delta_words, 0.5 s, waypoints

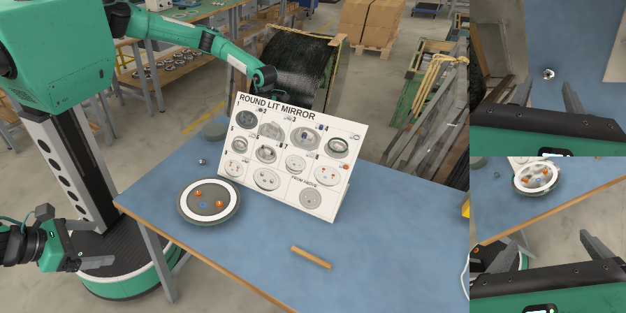R -329 554 370, 59 66 47, 63 -1 -78, 110. L 102 632 989, -1 100 1, -67 1 -74, 52. Base. Camera 686, -1 63 77, 100 2 0

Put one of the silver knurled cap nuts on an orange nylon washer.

R right 0 L right 3 down 42 near 3 tipaway 0
